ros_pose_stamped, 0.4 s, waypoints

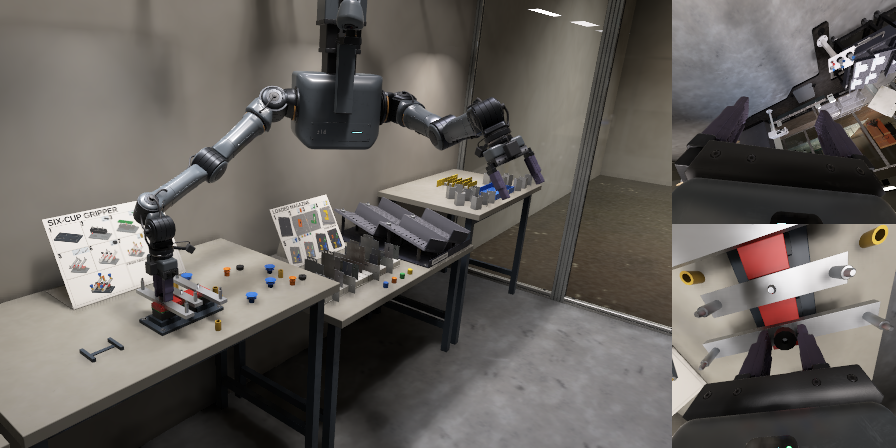R 470 -615 946, 0 0 -100, 82 57 0, 38. L 807 307 1357, 43 37 -83, -9 93 36, 94. Base. Camera 1965 -464 1658, -92 23 -31, 22 97 5
right_pose: {position: {x: 0.4702, y: -0.6146, z: 0.9459}, orientation: {x: 0.463, y: 0.886, z: -0.001, w: 0.001}}
right_gripper: {position: 0.0379}
left_pose: {position: {x: 0.8072, y: 0.3072, z: 1.3571}, orientation: {x: -0.001, y: 0.956, z: 0.191, w: 0.225}}
left_gripper: {position: 0.0940}
base: {forward: 0.0000, left: 0.0000, turn_left: 0.000}

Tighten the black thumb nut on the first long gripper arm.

right_pose: {position: {x: 0.4704, y: -0.6140, z: 0.9470}, orientation: {x: 0.065, y: 0.998, z: 0.000, w: 0.002}}
base: {forward: 0.0003, left: 0.0002, turn_left: 0.000}
